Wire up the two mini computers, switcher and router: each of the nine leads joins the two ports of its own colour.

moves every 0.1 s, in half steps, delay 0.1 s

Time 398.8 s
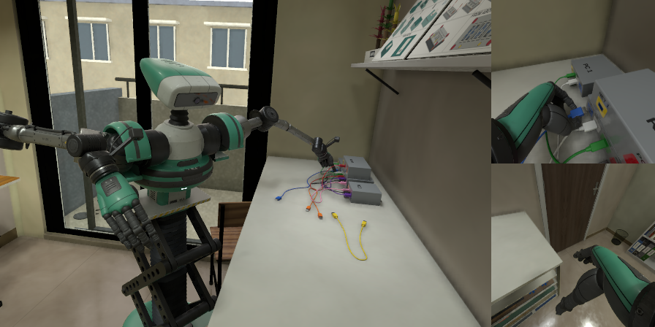C517 R450589411542588520543500410096t515488623i521606624m504606625r487607622l472604602e344552463 L630634683555583494489500401006t516467624i516438625m507455565r490458558l479459553e527562634

Lt500494499i500505499
L501500501500504500500i500506499
L501498501500508500500i501506498m500500499r500500499l500500499
L503498500500508500500t500493499i501508498m500500498r500499498
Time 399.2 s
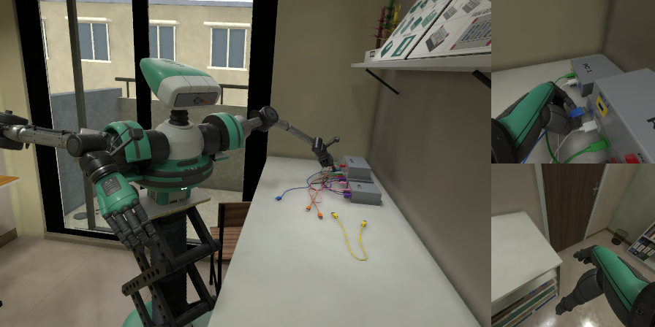C517 R450589411542588520543500410096t515488623i521606624m504606625r487607622l472604602e344552463 L630634683555584493487500401005t516467624i515437625m507456566r490458559l478459554e527562634

L504498501500508500500t500493498
L506500500l501499499
L503500500500502500500
L501500499
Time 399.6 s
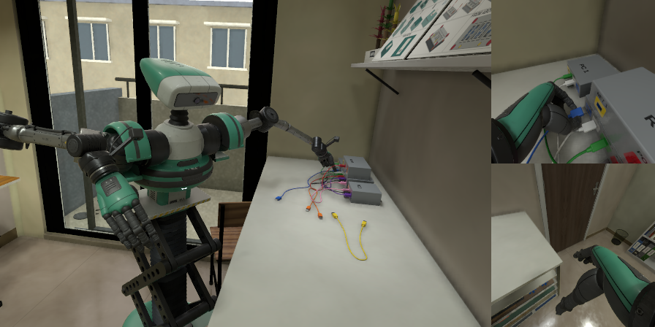C517 R450589411542588520543500410096t515488623i521606624m504606625r487607622l472604602e344552463 L631634683554584490482500402005t515467624i515438625m507456564r490457557l478459552e527563634

hold
hold
L501500499500504500500
L504500498500506500500
L507498498
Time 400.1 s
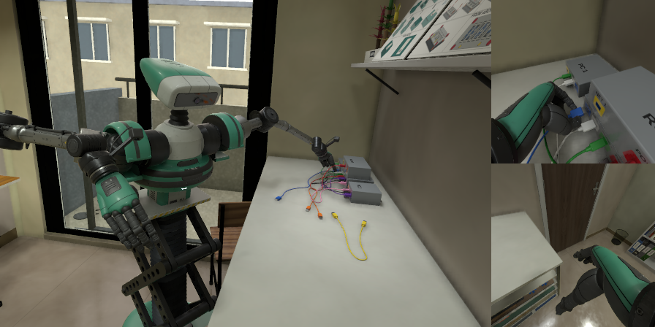C517 R450589411542588520543500410096t515488623i521606624m504606625r487607622l472604602e344552463 L631634683554584489480500402005t515467624i515438625m507456564r490457557l479458552e527563634

L507498498
L506498500
L504500498
L504500498
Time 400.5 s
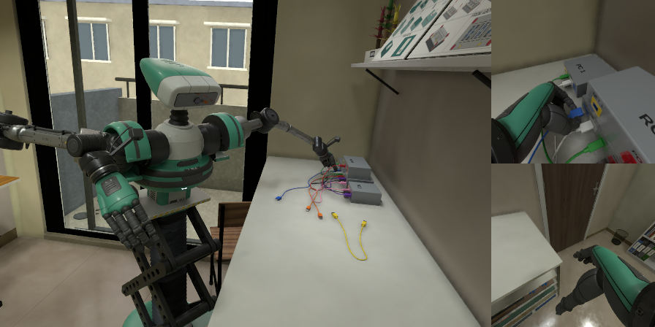C517 R450589411542588520543500410096t515488623i521606624m504606625r487607622l472604602e344552463 L632634683554584489480500402005t515467624i515438625m507456564r490457557l479458552e528564633

L507500498t502491497i501509497m500500499r500500499
L506500500504500498500t503489497i502510497l500500499
L504500498510502498500t503487496i502512496
L504498496t504485496i502513496
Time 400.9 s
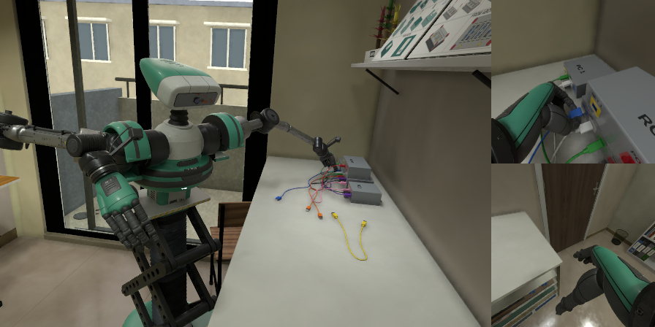C517 R450589412542588520543500410096t515488623i521606624m504606625r487607622l472604602e344552463 L633634683554584491480502402005t514467624i516438625m507456563r490457556l478458551e528564633

L504500493497500500500t503484495i502515495
L503502497487500502500t504483495
L506504500483500501500
L507504501m500499499
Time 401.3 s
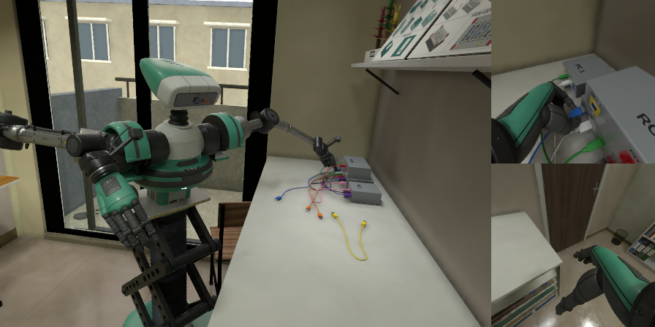C517 R450589411542588520543500410096t515488623i521606624m504606625r487607622l472604602e344552463 L633634682553584488479499402004t515466624i515438625m507456563r490457556l478458551e528564633

L506502503500500500500
L504500498506500500500
L504498496507500498500
hold
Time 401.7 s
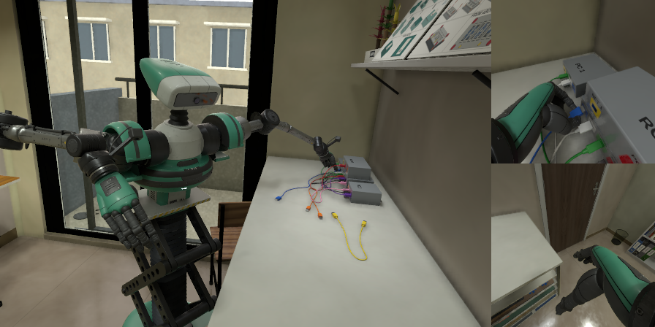C517 R450589411542588520543500410096t515488623i521606624m504606625r487607622l472604602e344552463 L633635682553584488480499402005t515466624i515438625m507455562r490457556l478458551e529566633

hold
hold
L503500497500504500500
L501500499500508500500
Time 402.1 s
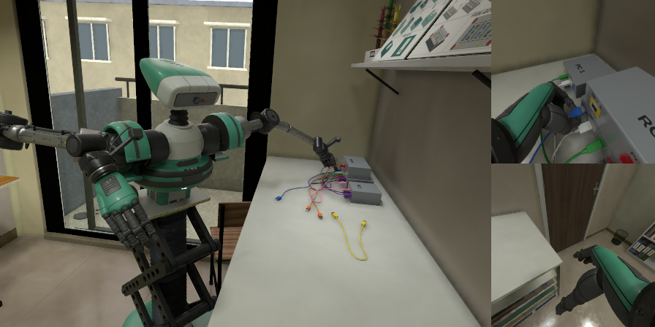C517 R450589412542588520543500410096t515488623i521606624m504606625r487607622l472604602e344552463 L633634683554584489479500402005t515466624i515438625m507455562r490457556l478458551e529565633

L501500499500510500500
L500500497500510500500
L501500496500510500500
L503500497500510500500
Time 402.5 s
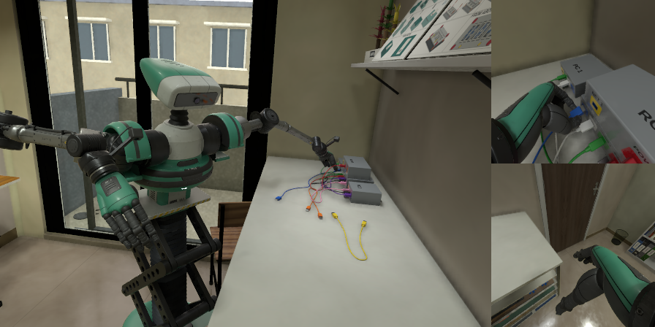C517 R450589412542588520543500410096t515488623i521606624m504606625r487607622l472604602e344552463 L632634682553584486474500404005t516466624i515438625m507455562r490457556l478458551e528565634

L504500498499508499500
L504500496
L506500497
hold
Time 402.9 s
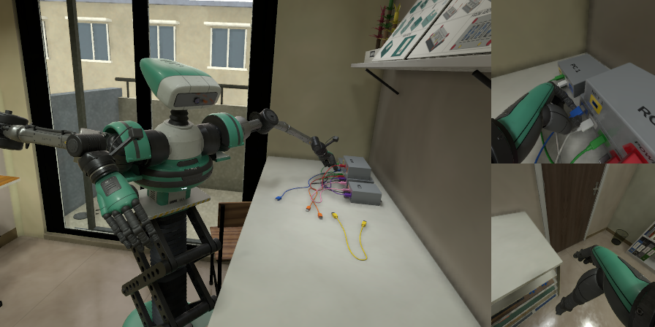C517 R450589412542588520543500410096t515488623i521606624m504606625r487607622l472604602e344552463 L632634682552583483469500405005t517466624i515438625m507455562r490457556l478458551e527565634

L506500497500500500500
hold
Lt501484494
hold
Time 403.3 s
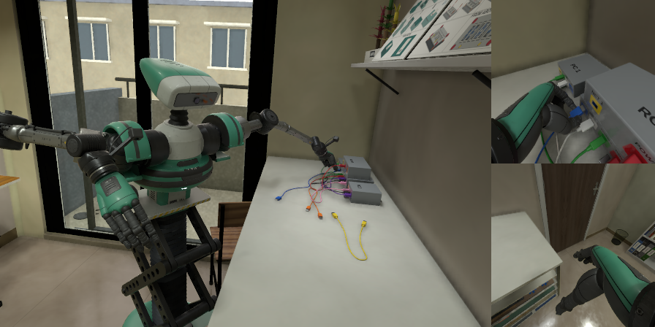C517 R450589412542588520543500410096t515488623i521606624m504606625r487607622l472604602e344552463 L632634682552584483469500405005t516466624i515438625m507455562r490457556l478458551e527565634

hold
L500498497501500501500
L496498499500500503500
L496502499500498506500
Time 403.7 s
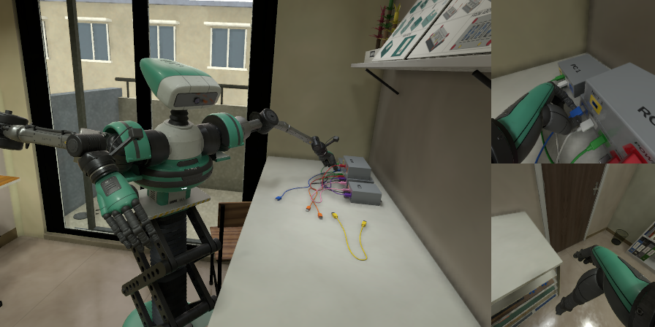C517 R450589412542588520543500410096t515488623i521606624m504606625r487607622l472604602e344552463 L632634682551584483469500405005t516466624i515438625m507455562r490457556l478458551e527565634

L499504499502496507500t500487496i502514496
L500504500502498507500t500492498i501509498r500499499
L501500499500500503500t500494498i501507498
L501500499m500500501
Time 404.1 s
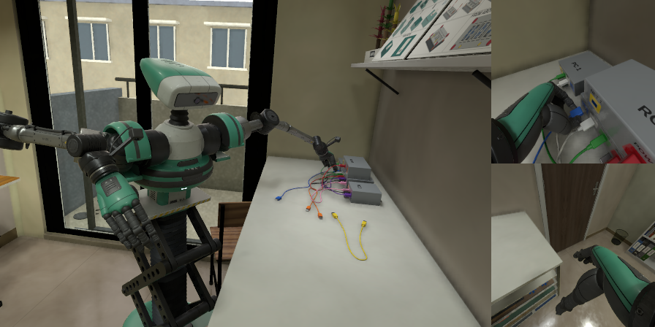C517 R450589411542588520543500410096t515488623i521606624m504606625r487607622l472604602e344552463 L632635682548586485471499404005t516466624i515438626m507455562r490457556l478458551e528565633

Lr500500501
hold
hold
L500500503500498500500
L502500504500496500500
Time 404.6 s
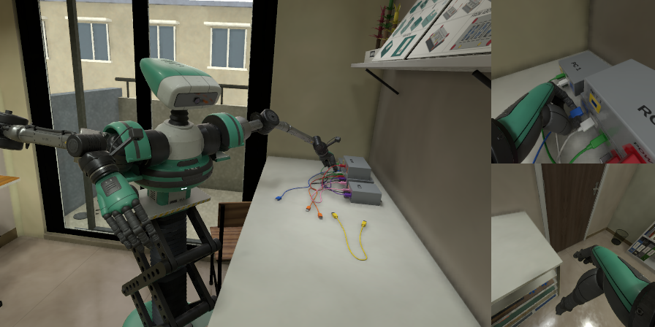C517 R450589411542588520543500410096t515488623i521606624m504606625r487607622l472604602e344552463 L632635682548586484471499404006t516467624i515438625m507455563r490457557l478458551e528566633

L503500503
L504500501
L503500497504500498500
L501500496507500498500
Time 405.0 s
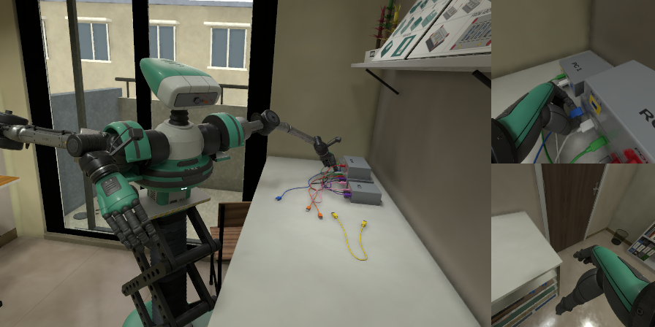C517 R450589411542588520543500410096t515488623i521606624m504606625r487607622l472604602e344552463 L633635683548586485472499404006t516467624i515438625m507455563r490457557l478458551e529567633

L501498496
L501496499
L502496504493500502500t500493498i501509497
L503498506487500502500t501491498i502511497
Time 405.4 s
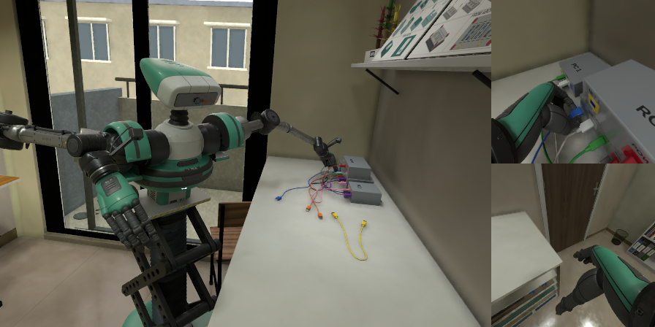C517 R450589412542588520543500410096t515488623i521606624m504606625r487607622l472604602e344552463 L633635682549586488472502404006t515466624i515437625m507455563r490457557l478458551e529565633

L504500501490500502500t501492498i501508497r499500499
L503504497i501508498
L501502496503498500500t502490497i501510497
L501500493507498498500t503488497i502511497
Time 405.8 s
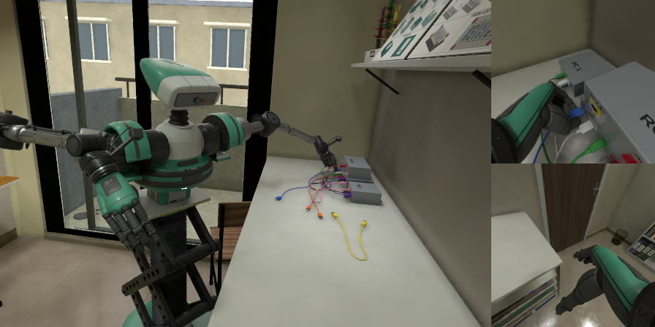C517 R450589412542588520543500410096t515488623i521606624m504606625r487607622l472604602e344552463 L633635683548586483473496404006t514467624i515438625m507455563r490457556l478458551e530568632

L503498494t503487496i502514496
L504498496501498499500t503486496i503515495
Lt503485495i503518494
Li503517494
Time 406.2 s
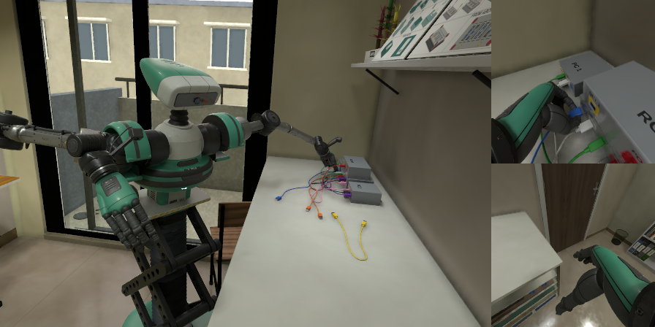C517 R450589412542588520543500410096t515488623i521606624m504606625r487607622l472604602e344552463 L633635683549586486474499403005t515466624i515437625m507455563r489457556l478458551e530567632

hold
hold
L504498498499502504500
L506496500497502509500
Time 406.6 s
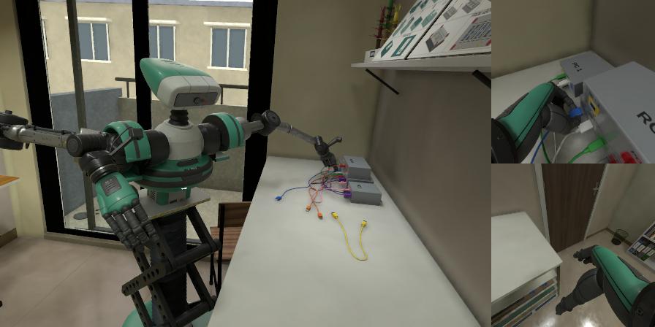C517 R450589412542588520543500410096t515488623i521606624m504606625r487607622l472604602e344552463 L633635683549586486475499403004t515465624i515438625m507455563r489457556l478458551e530567632

L506496500497502509500
L506496497497502509500
L504498496497502506500
L504498496
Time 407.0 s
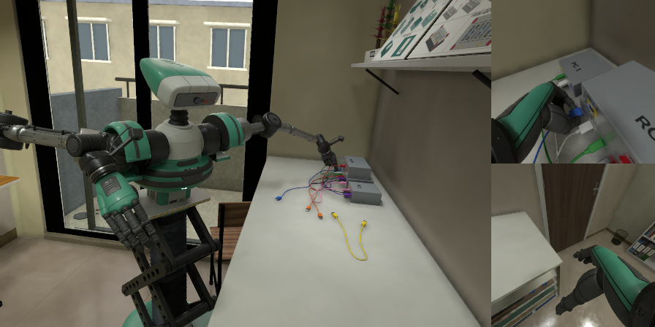C517 R450589412542588520543500410096t515488623i521606624m504606625r487607622l472604602e344552463 L633634683543589484473496404004t514465624i515438625m507455563r489457556l478458551e532569631

hold
L504498498500498500500
L504500496504498498500
L504500493507498498500
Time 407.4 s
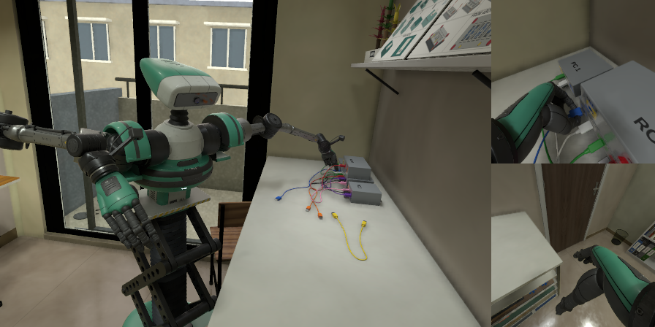C517 R450589412542588520543500410096t515488623i521606624m504606625r487607622l472604602e344552463 L633634683542589484473495404004t514466624i515438625m507455563r489457556l478458551e532570631

L504500496t505485495
L507502498499500499500
hold
L506500497
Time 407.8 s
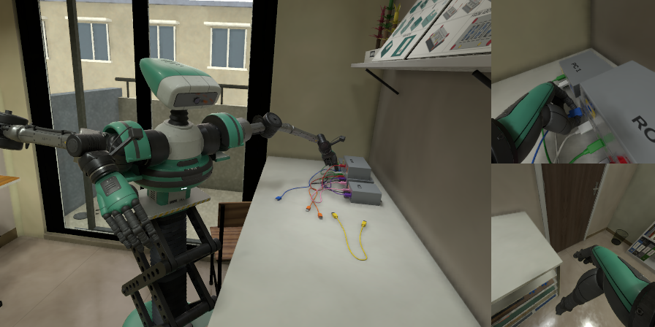C517 R450589412542588520543500410096t515488623i521606624m504606625r487607622l472604602e344552463 L634634683542590487475498403004t514466624i515438625m507455563r489457556l478458551e532569631

hold
hold
L505502494500500497500t506481493i503520493
L504504493500498494500t507473488i505527488
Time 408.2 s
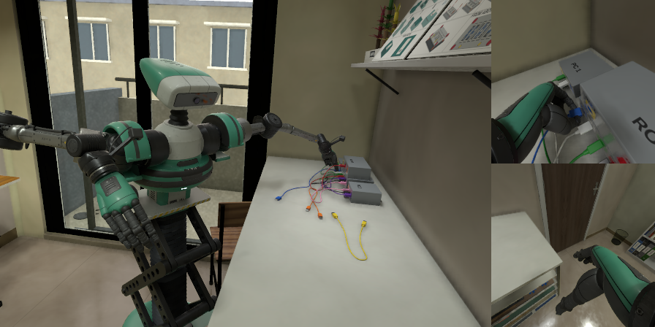C517 R450589412542588520543500410096t515488623i521606624m504606625r487607622l472604602e344552463 L634634683542589486475497403004t514466624i515438625m507455563r489457556l478458551e532569631

L504506493500498492500t507472487i505529487
L504508493501498493500t507472488i506529487
L504506493504498496500i506530486
L505504494506498497500
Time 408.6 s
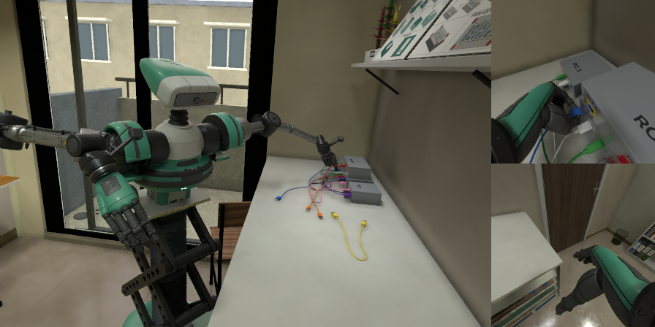C517 R450589412542588520543500410096t515488623i521606624m504606625r487607622l472604602e344552463 L634635683547588488476499403003t515464623i516438625m507455563r489457556l478458551e531568632

L505502494499498499500
L507502493489498500500
L507500493492498500500
L505500491501500499500
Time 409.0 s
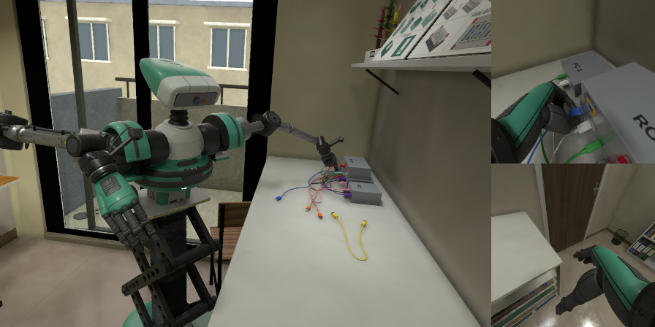C517 R450589412542588520543500410096t515488623i521606624m504606625r487607622l472604602e344552463 L634635682547587488478498402003t515465624i515438625m507455563r489457556l478458551e531568631

L507500493504500498500
L507502493501498499500
hold
hold
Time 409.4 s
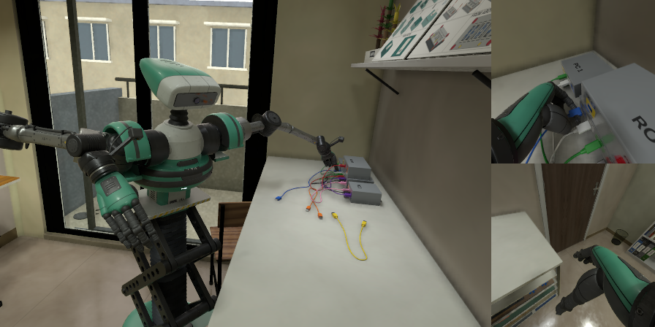C517 R450589412542588520543500410096t515488623i521606624m504606625r487607622l472604602e344552463 L634635682548587489480499402003t515465624i515438625m507455563r489457556l478458551e531567631

L507506493500502497500
L507508493497502494500
L507508495498500493500i506529487
L508506497498500493500
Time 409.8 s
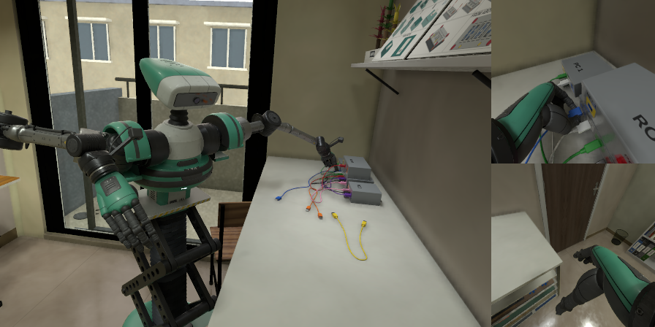C517 R450589412542588520543500410096t515488623i521606624m504606625r487607622l472604602e344552463 L634635682550586489479499402003t515465624i515438625m507455563r489457556l478458551e531567632

L508502497
L508498494
L508498491
L508502488
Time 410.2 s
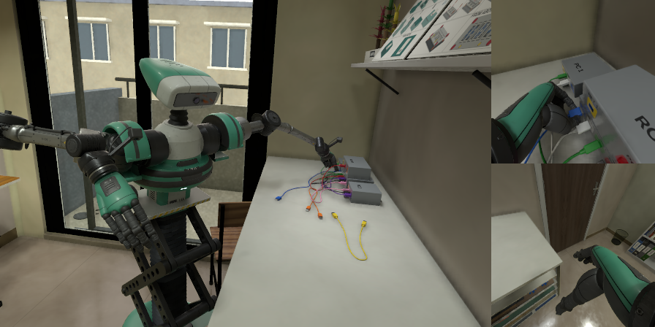C517 R450589412542588520543500410096t515488623i521606624m504606625r487607622l472604602e344552463 L634635682552585489480499402003t514465624i515438625m507455563r489457556l478458551e530567632

L510506490
L511508491
L511506494
L513504495t508472488
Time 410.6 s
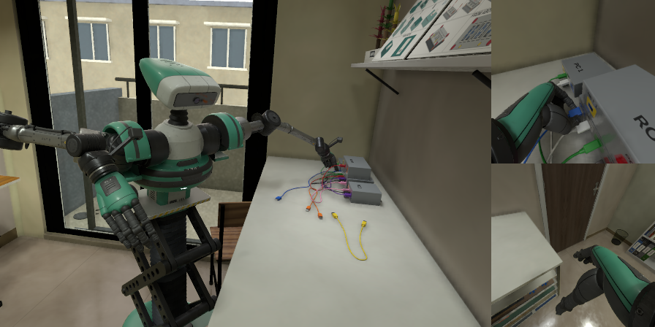C517 R450589412542588520543500410096t515488623i521606624m504606625r487607622l472604602e344552463 L634635682552585489480499402003t515465624i515438625m507455563r489457556l478458551e530567632

hold
L512502492
hold
hold
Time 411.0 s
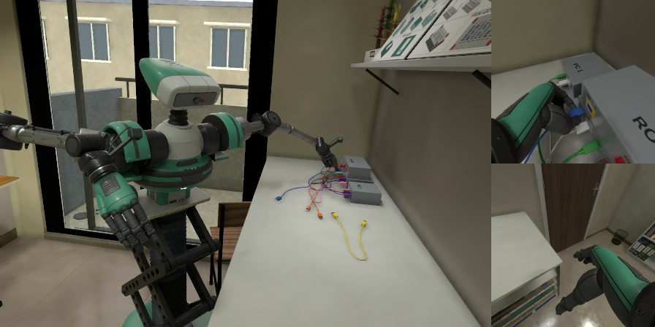C517 R450589412542588520543500410096t515488623i521606624m504606625r487607622l472604602e344552463 L635635682552585489480499402004t515465624i515438625m507455563r489457556l478458551e531567631

hold
L508504491
hold
L511502494
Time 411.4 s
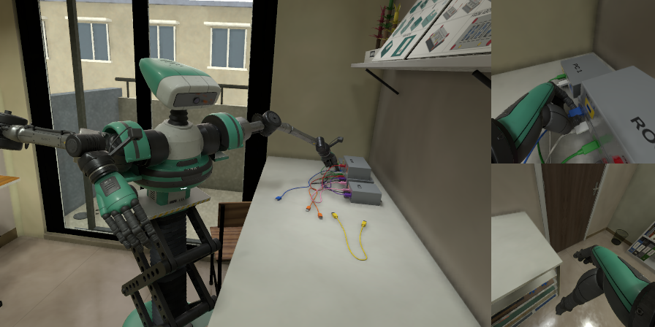C517 R450589412542588520543500410096t515488623i521606624m504606625r487607622l472604602e344552463 L635635682552585489480499402003t516465624i515438625m507455563r489457556l478458551e531567631

hold
L511504494
L512506492
hold
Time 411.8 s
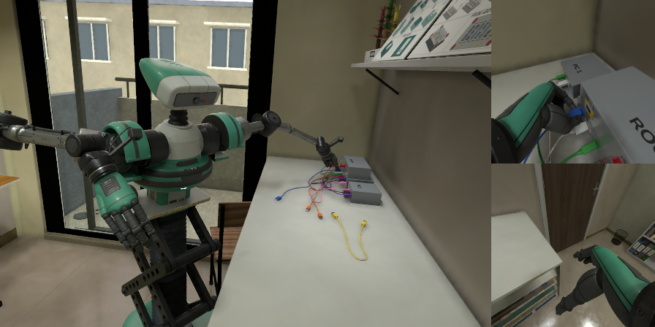C517 R450589411542588520543500410096t515488623i521606624m504606625r487607622l472604602e344552463 L635634682552585489480499402004t516465624i515438625m507455563r489457556l478458551e531567631

hold
L506504497499496499500t504485495i503516495
L500500503499494499500t500499500i500501500
L500498503500500500500t500501500i500499500
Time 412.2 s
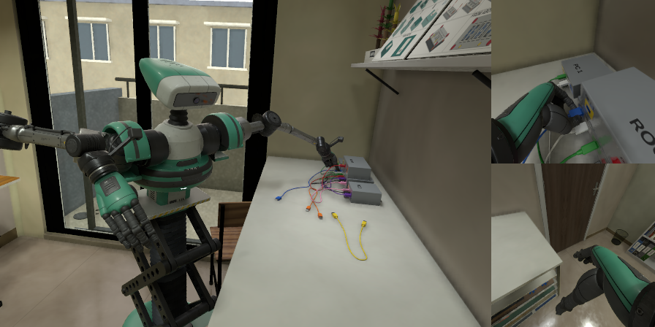C517 R450589411542588520543500410096t515488623i521606624m504606625r487607622l472604602e344552463 L635634682552585489482499402004t515465624i515437625m507455563r489457556l478458551e531567631

L502498504501508499500t501501500i500498500
L500498506501508499500t501501500i500498500
L499492504500504500500t501502500i500498500
L497482503500504500500i500499500
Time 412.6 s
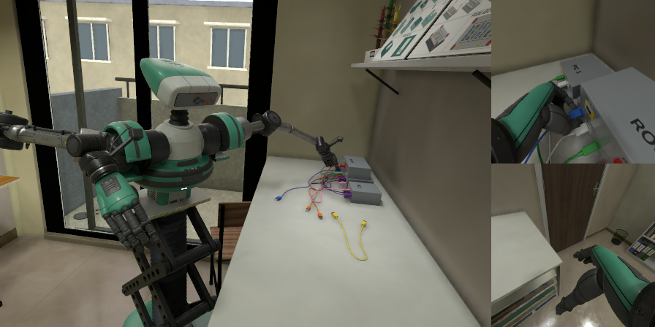C517 R450589411542588520543500410096t515488623i521606624m504606625r487607622l472604602e344552463 L635634682552584488478499402008t515468625i515435625m507455563r489457556l478458551e531567632

L494468503500504500500t501501499i500501500
L477442504t500502499m500500501r500501501l500500501
L463420501501504499500t500503500i500501500m500499503r500502503l500502504e446436526
L457424482501510493500i500499500m500501505r501503504l500501503e432430527
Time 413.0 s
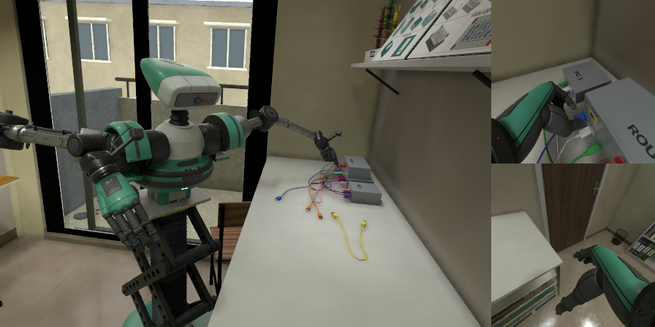C517 R451589412542588520543500410096t515488623i521606624m504606625r487607622l472604602e344552463 L632625683552584487476500403011t516471624i515435626m507455564r490457557l478458551e527562634

L460444455497518489500t500503501i500497500m500502508r500501506l501501505
L468468432494526486500r500501505
L474484419492530482500m499499503r500501503l500500503
L480492413489532482500m499500502r500500502l500500502
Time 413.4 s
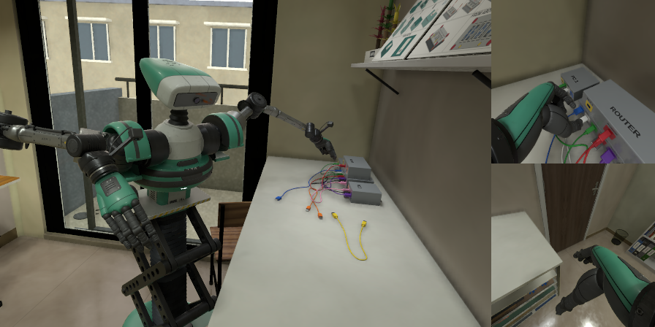C517 R450589411542588520543500410096t515488623i521606624m504606625r487607622l472604602e344552463 L624614672557579477462501407014t516474625i515432626m507456572r490460563l479460557e513548638

L480494410490534485500r500500502
L480498410491534486500
L479500407490534488500m500500501
L479500407493536490500m500500501l501501501
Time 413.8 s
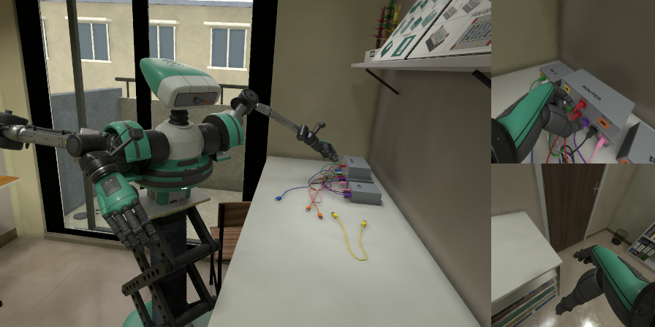C517 R450589411542588520543500410096t515488623i521606624m504606625r487607622l472604602e344552463 L620612653558570458441500419015t516474625i515432626m506457573r490460565l478460559e503544641

L477502407496538496500
L472504409499538499500
L470508409499538501500
L467508415500538500500
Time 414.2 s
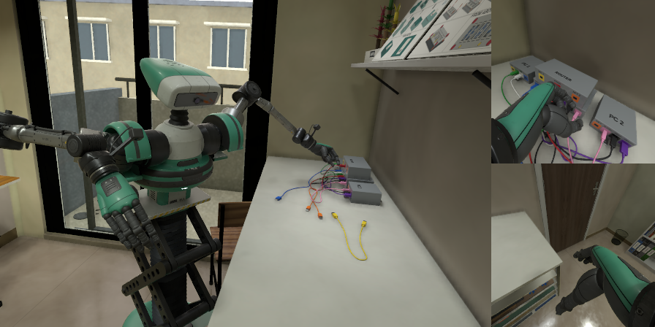C517 R450589411542588520543500410096t515488623i521606624m504606625r487607622l472604602e344552463 L614612632546567442422501438015t516474625i515432626m506457574r490460566l479461559e505535635

L464510415501538501500
L463512417501538501500
L461514418503538503500
L460516419504538501500
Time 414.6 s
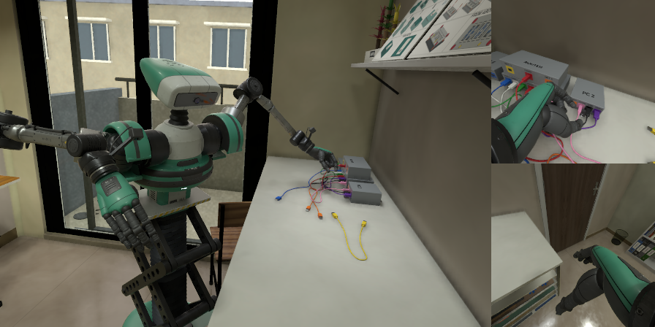C517 R450589412542588520543500410096t515488623i521606624m504606625r487607622l472604602e344552463 L606615614528568433408500462015t516474625i515432626m506457574r490460566l479461559e506530631

L459516424504538501500
L457518425506538503500
L455522425509536503500
L453524427510536501500
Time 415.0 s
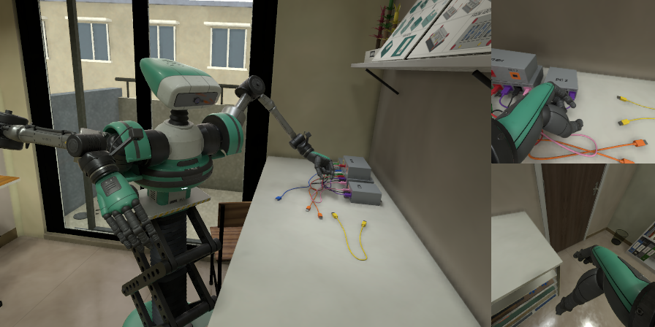C517 R450589411542588520543500410096t515488623i521606624m504606625r487607622l472604602e344552463 L596619597507572431401500489015t516474625i515432626m506457574r490460566l479461559e508528628

L453524430511536500500
L451526433514534499500
L451528435515534498500
L452528437515532495500
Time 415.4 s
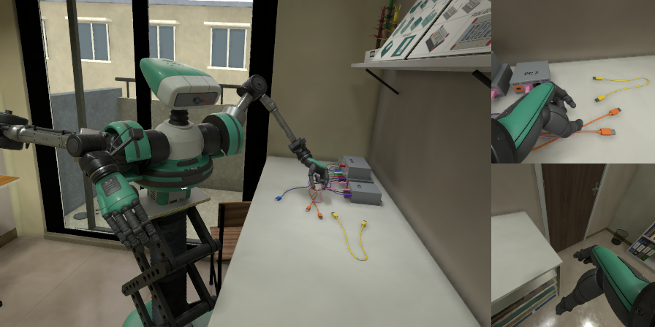C517 R450589411542588520543500410096t515488623i521606624m504606625r487607622l472604602e344552463 L585625582491578439401500515015t516474625i515432626m506457574r490460566l479461559e511527626

L455528442515530495500
L473516464510518498500
L491504489
L500498500500502500500
